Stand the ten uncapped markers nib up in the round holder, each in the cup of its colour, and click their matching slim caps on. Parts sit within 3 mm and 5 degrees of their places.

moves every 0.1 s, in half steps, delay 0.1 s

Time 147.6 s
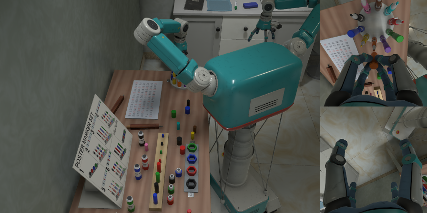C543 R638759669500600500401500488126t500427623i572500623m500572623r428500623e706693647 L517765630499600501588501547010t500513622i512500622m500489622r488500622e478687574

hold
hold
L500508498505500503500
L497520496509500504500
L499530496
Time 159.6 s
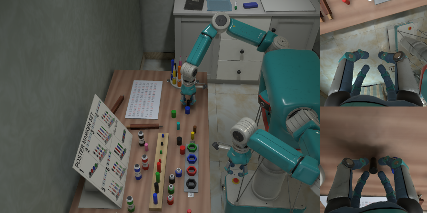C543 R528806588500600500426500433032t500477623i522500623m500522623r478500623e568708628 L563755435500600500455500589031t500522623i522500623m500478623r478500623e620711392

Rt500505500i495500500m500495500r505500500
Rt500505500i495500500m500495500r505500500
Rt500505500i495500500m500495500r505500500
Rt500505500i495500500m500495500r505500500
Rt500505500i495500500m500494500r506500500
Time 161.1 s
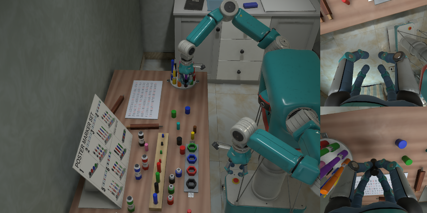C543 R524776604500600500416500446011t500488622i513500623m500512623r489500622e580695640 L562755435500600500455500589031t500522623i522500623m500478623r478500623e619711392

R481426579500514500500e528486529
R481434586500514500500e524492526
R478444592500516500500e517500523
R477462597502516500500e512508520
R476478601502514500500e504518518
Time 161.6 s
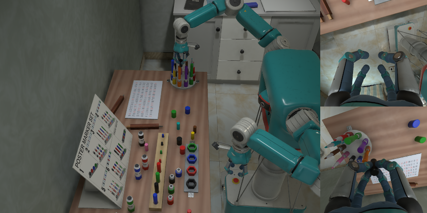C543 R518761625500600499410500457011t500488622i513500623m500512623r489500622e586693646 L562755435500600500455500589031t500522623i522500623m500478623r478500623e619711392

R476494605500514500500e495526515
R476504603500516500500i469500477m501471479e488530511
R479508588502516500500m501471479
R483510569502516502500m501471479
R492514538500516502500m502471479r526500481
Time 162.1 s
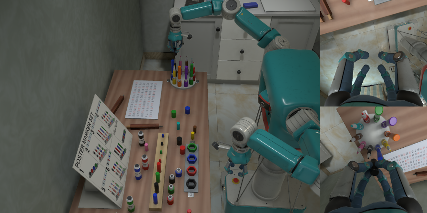C543 R511762653500600500404500472011t500488622i513500623m500512623r489500622e583701649 L562755435500600500455500589031t500522623i522500623m500478623r478500623e620711391

R497516515500514500500m502471479
R500510502i469500476m502471479
Rm502471479
Rm502471479
Rt501520488m502471479
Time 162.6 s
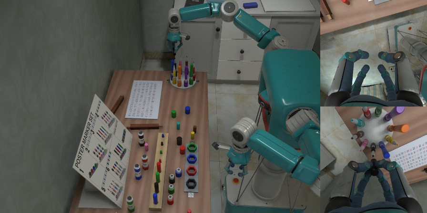C543 R511765654500600500402500478011t500488622i513500623m500512623r489500622e583703649 L562755435500600500455500589031t500522623i522500623m500478623r478500623e620711392

R502500500t501520488m502471479
R504514501496500501500t501520488m502471479
R507532503494500501500t501520487m502471479
R505540503t501520487m502471479
R502538502498500500500t501520487m503471479
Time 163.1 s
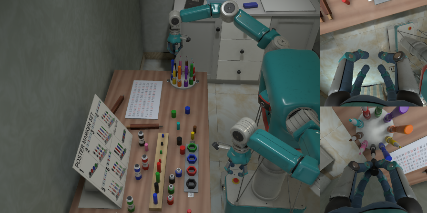C543 R512770655500600497402499478011t500488622i513500623m500512623r489500622e583705651 L562755435500600500455500589031t500522623i522500623m500478623r478500623e620711392

R500534500t501520487m503471479e494512499
R502532500t501520487m503471479
R502526500t501520487m503471479
R502520500t501520487m503471479
R500514500t501520487m503471479
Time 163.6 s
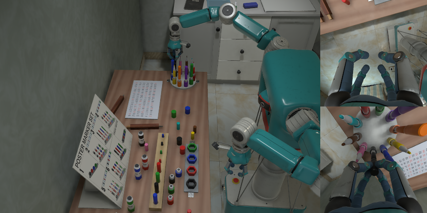C543 R511779655500600497402499478011t500488622i513500623m500512622r489500622e582709652 L562755435500600500455500589031t500522623i522500623m500478623r478500623e619711392

R502516500t501520487m503471479
R502524502t501520487m503471479r526499481
R502528502t501520487m503471479r526499481
R502528502i470500478r527500479
hold
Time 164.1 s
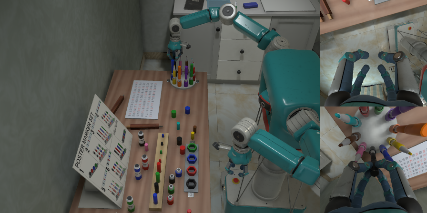C543 R511780655498600497402498478010t500489622i513500622m500512622r490500622e582709652 L563755435500600500455500589031t500522623i522500623m500478623r478500623e619711392

hold
R503518504t500515491i476500485m500477486r521500487
R503508504t500505497i491500496m500491496r508500496
R503500504t500499500i501500500m500501500r499500500
R502490502t500498500i501500500m500502500r498500500
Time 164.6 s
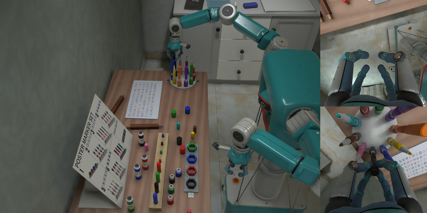C543 R511780655499600497402499478013t500487622i515500623m500513623r489500622e582709652 L563755435500600500455500589031t500522623i522500623m500478623r478500623e619711392

R502476500t500497500i503500500m500503500r498500500
R501460496t500497500i503500500m500503500r497500500
R501454477t500492500i507500500m500507500r491500500e504472489
R503456453r492500501e501466484
R502468418i504500500m500505500r493500501e498466478
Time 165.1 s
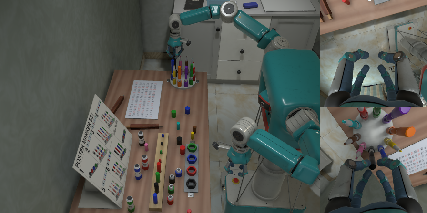C543 R512772652500600497402499478025t500481622i520500623m500519623r483500622e583706651 L562755435500600500455500589031t500522623i522500623m500478623r478500623e619711392

R501482394t500498501e492470471
R501490384502500500500e488474464
R503494383e484480460
R503496383e481482455
R501498384e475486448
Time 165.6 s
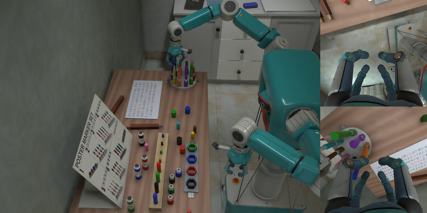C543 R512769619500600498402500478032t500477623i523500623m500522623r478500623e579697640 L562755435500600500455500589031t500522623i522500623m500478623r478500623e619711392

R500504382e474492444
R500508382e473496438
R501514384500500500500
R501516385
R502522387
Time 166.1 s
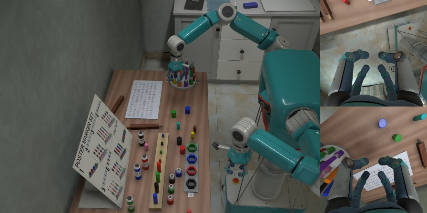C543 R512771591500600498402500478032t500477623i523500623m500522623r478500623e573696627 L562755435500600500455500589031t500522623i522500623m500478623r478500623e619711392

R502526387500500502500e476514421
R502528387e477518415
R502530387e479528415
R502532389500500500500e482538414
R502534398e487544417
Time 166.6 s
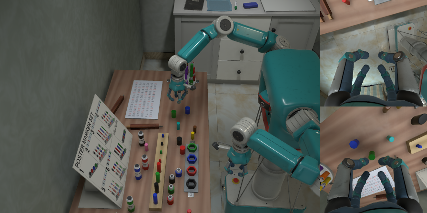C543 R512781557500600499402500479032t500477623i523500623m500522623r478500623e566704600 L562755435500600500455500589031t500522623i522500623m500478623r478500623e619711392

R502534418e492540428
R503534444e492538451
R501530473
R500524492502500502500
R500512500
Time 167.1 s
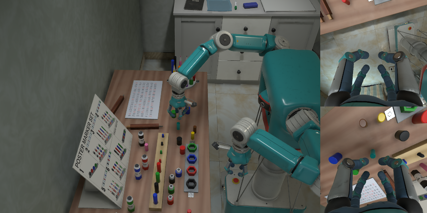C543 R512789544500600500402500479032t500477623i523500623m500522623r478500623e564712589 L562755435500600500455500589031t500522623i522500623m500478623r478500623e619711392

R502502500500500500500
hold
hold
R502512502
R503528504
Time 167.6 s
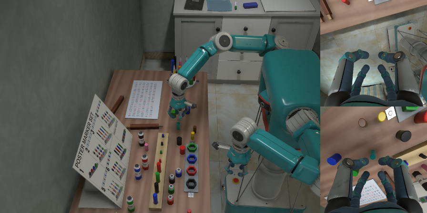C543 R512791544500600500402500479032t500477623i523500623m500522623r478500623e564713589 L562755435500600500455500589031t500522623i522500623m500478623r478500623e619711392

R503540504
R502542502
R502538502
R502532502
R502526500e498516490
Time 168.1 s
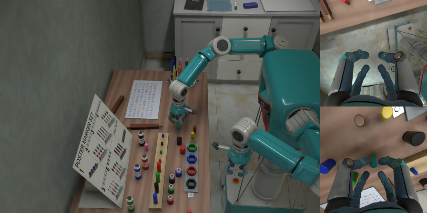C543 R513801545500600500402500479032t500477623i523500623m500522623r478500623e563719589 L562755435500600500455500589031t500522623i522500623m500478623r478500623e619711392

R502518500
R502508500
hold
hold
hold
R500498500t500506500i495500500m500496500r504500500
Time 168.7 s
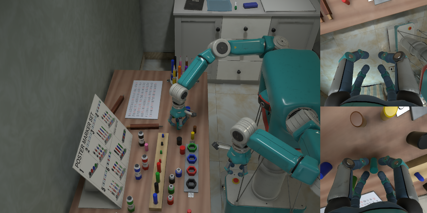C543 R513805545500600500402500479032t500477623i523500623m500522623r478500623e563722588 L562755435500600500455500589031t500522623i522500623m500478623r478500623e619711392

R500502500
Rt500506500i495500500m500496500r504500500
Rt500506500i494500500m500496500r505500500
Rt500506500i494500500m500496500r505500500
Rt500506499i494500499m500496500r505500500
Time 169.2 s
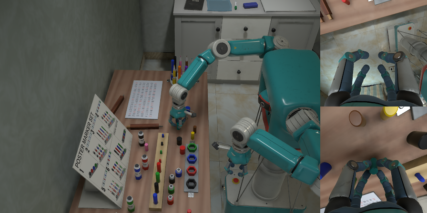C543 R513806545500600500402500479018t500486624i516500624m500517623r483500623e563722587 L562755435500600500455500589031t500522623i522500623m500478623r478500623e619711392

R502496500t500506499i494500499m500495500r505500500
R502490500t500501500i499500500m500500499r505500500
R502476502t500505497i492500496m500492496r507500496
R503460504t500513492i480500488m500480488r518500488
R505442513500504500500t500520486i471500479m500471481r527500480
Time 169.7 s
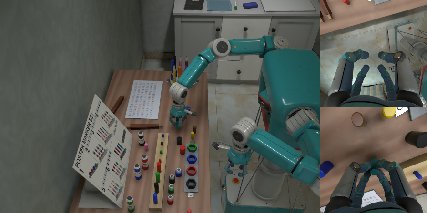C543 R513802545500600500402500479012t500490623i512500623m500515623r488500623e563719589 L562755435500600500455500589031t500522623i522500623m500478623r478500623e619711392

R508430531500508500500t500520486i470500478m500470479r528500479
R515428562500508500500i471500478m500469478r527500480e512428559
R522432587500508500500t500517488i472500479m500469479e520422580
R525436601500508500500m500469478e526428589
R525438605500508498500t500516489i472501479r527501481e532436587
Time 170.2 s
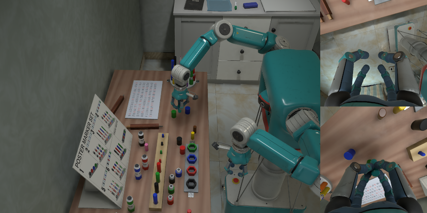C543 R516786560499600500401499485010t500493621i511500622m500516623r489500621e566704601 L562755435500600500455500589031t500522623i522500623m500478623r478500623e619711392

R525440605500508498500e538446584
R525442605500508500500e541454583
R526450607500510500500i472501479r526501481e545468589
R526454609500510500500i472501479m500468477r526502481e546484595
R527460613502508498500i472502479r526502481e549492590
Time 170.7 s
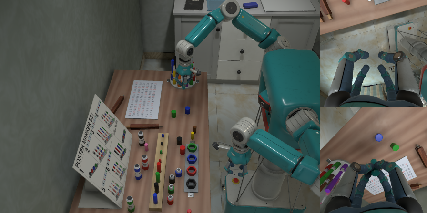C543 R523770592499600499400499494010t500493621i511500622m500516623r489500621e579690631 L562755435500600500455500589031t500522623i522500623m500478623r478500623e619711392

R526466615502508498500i472502479r526502481e553490579
R527474615502508500500t500516490i472502479r526502481
R528480617500508500500i472502479r526502481e555514581
R528488619500508500500i472502479r526503481
R528494619500508498500i472503478r526503481
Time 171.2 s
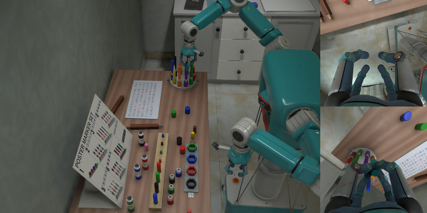C543 R530764624500600499400500502010t500493621i511500622m500516623r489500621e594691653 L562755435500600500455500589031t500522623i522500623m500478623r478500623e619711392

R527496613502508498500i472503478r526503481
R526498607502508500500i472503479m500468476r526503481e547528552
R523498593500508500500i472503479r526503481
R517500574500508500500i472503479r526504481
R510504541502508500500i472504479r526504481
